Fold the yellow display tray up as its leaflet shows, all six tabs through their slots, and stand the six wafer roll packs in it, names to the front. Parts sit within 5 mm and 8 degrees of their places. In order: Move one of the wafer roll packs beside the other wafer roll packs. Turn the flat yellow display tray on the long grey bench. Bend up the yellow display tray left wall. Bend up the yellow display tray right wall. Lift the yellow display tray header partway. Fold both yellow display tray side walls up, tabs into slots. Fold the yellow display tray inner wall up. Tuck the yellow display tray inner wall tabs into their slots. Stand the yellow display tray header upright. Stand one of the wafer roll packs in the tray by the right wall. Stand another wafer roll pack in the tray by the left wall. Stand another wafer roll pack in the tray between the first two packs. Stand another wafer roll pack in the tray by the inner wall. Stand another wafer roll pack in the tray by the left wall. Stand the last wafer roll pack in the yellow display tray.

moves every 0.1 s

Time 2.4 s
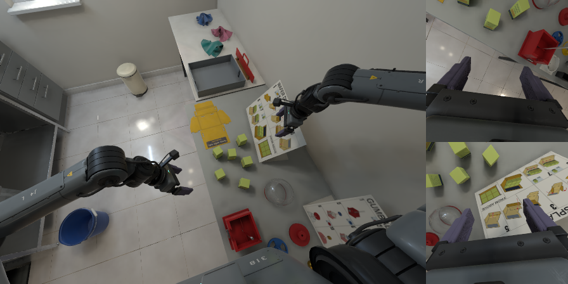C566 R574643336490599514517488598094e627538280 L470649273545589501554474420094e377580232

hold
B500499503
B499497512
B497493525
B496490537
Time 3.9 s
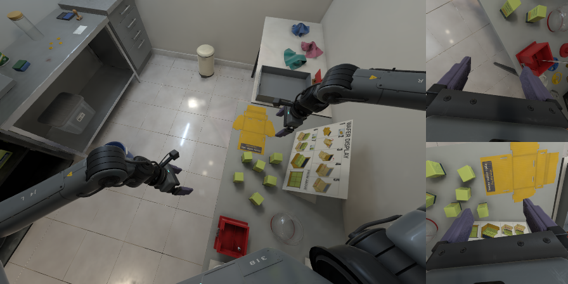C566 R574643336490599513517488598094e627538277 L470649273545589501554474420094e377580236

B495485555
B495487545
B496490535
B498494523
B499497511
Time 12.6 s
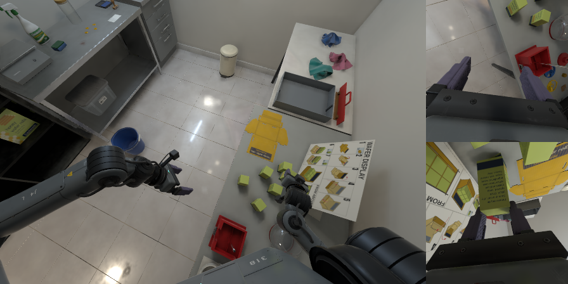C566 R600681286543571556420500561045e607626182 L470649273545589501554474420094e377580232

R509552493
R502546498500501500500
R500531499
R499519499e500504505
R500511500500500500521e501503504
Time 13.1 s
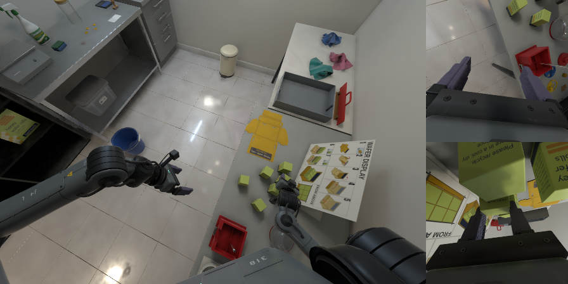C566 R600699285544571555422500562045e607627184 L470649273545589501554474420094e377579232

R501504500e501501502
R500501500
hold
hold
hold
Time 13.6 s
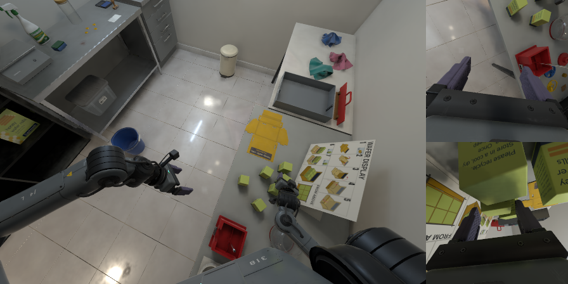C566 R601700285544571555422500562066e607628184 L470649273545589501554474420094e377580232

hold
hold
R498485498
R497472499499499500526
R502473514497496500500
R507481533496492500500
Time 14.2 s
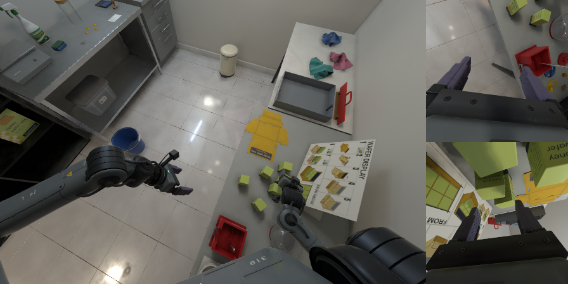C566 R601690289541572555419502559066e609626184 L470649273545589501554474420094e377579232

R509493548495489501500
R510504553494487501500e530496535
R511509552494487500500e517502530
R510510547494487501500e498512523
R508511545493486502500
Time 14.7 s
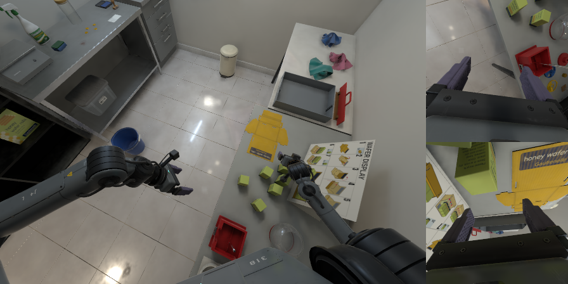C566 R606692314530578556409506540092e618628200 L470649273545589501554474420094e377580232

R509511547493483502500
R510511550493480502500
R509511552493477502500e500511556
R508511553494474502500
R508511550495472502500
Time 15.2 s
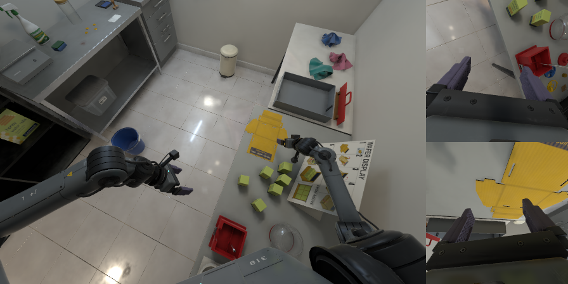C566 R611699345503585552400507495092e616636227 L470649273545589501554474420094e377580232

R506511544495471503500
R505511538497471503500
R504514532499473503500
R502522520499478503500
R500527512500482503500e492482546
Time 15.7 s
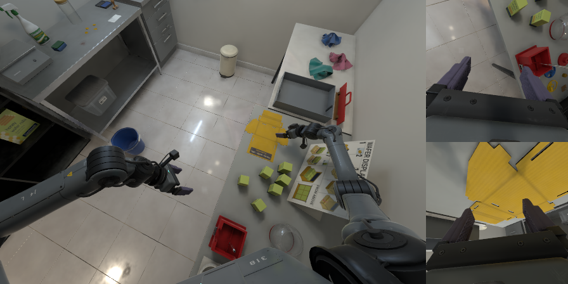C566 R613706361476586544413501452092e617627259 L470649273545589501554474420094e377580232

R501522506501488502500e493484534
R504509502500495500500e497492515
hold
hold
hold
hold
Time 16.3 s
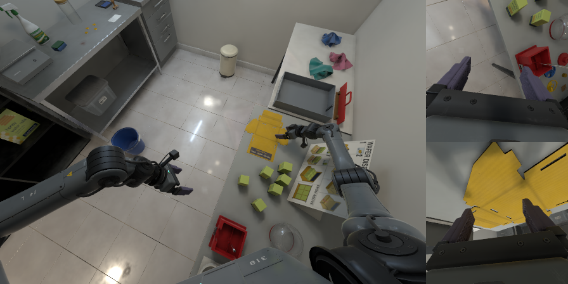C566 R613712363470586542419500442092e616623268 L470649273545589501554474420094e377580232

Re492507499
Re487511498
Re487511498
Re487510499
R500500501e487510499
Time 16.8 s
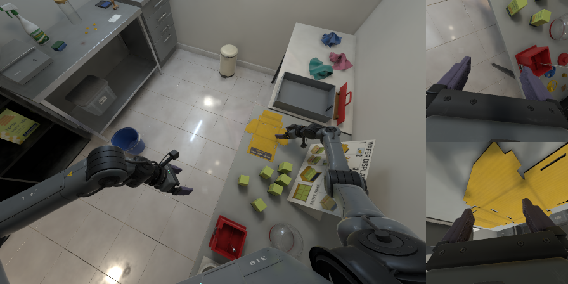C566 R613712363470586542419500442092e610627268 L470649273545589501554474420094e377580232

Re487510499
Re486510499
Re485509499
Re484509500
Re483508500
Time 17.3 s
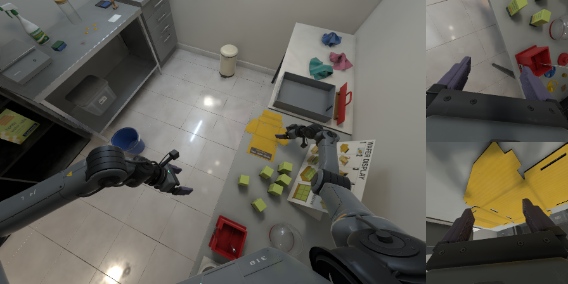C566 R613712363470586542419500442092e602632268 L470649273545589501554474420094e377579232

Re485507500
hold
R500500500
hold
hold
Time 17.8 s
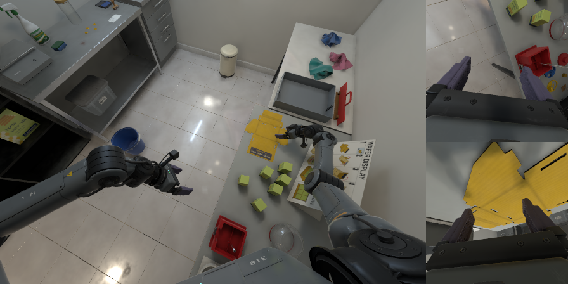C566 R613712363470586542419500442092e598634268 L470649273545589501554474420094e377580232

R499511501
R498520502
R498518501
R499512499
R500508499
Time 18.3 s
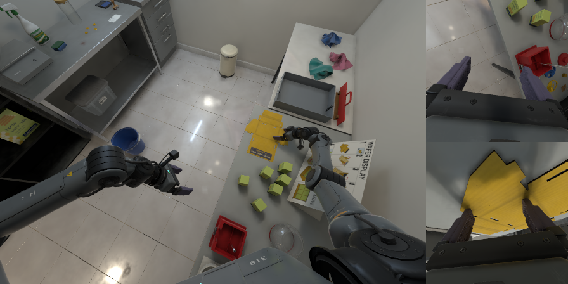C566 R612719363470586542419500442092e599632270 L470649273545589501554474420094e377579232

R499507498499500500500
R497508496498501500500
R495508493498503500500
R494509491497505499500
R492509488497507499500
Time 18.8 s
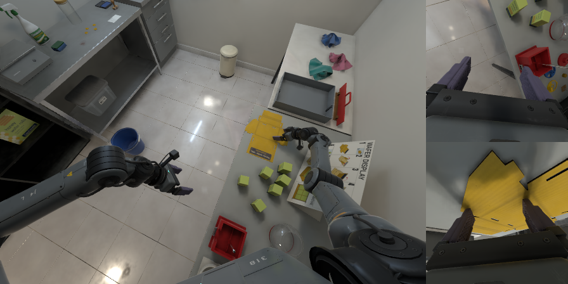C566 R612719363473587542417500445091e597634268 L470649273545589501554474420094e377580232

R489509485496509499500
R487509484496510499500
R487509484495511499500
R487509484495511499500
R486509483495512499500
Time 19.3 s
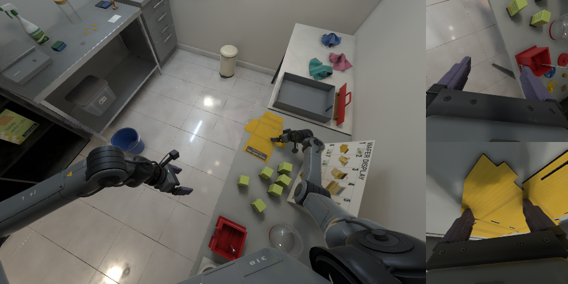C566 R609719358483590541408500461092e590642258 L470649273545589501554474420094e377580232

R486509483495512499500e480511482
R487509485495511500500
R486509485495511500500
R486509485495512500500
R485509484495512500500
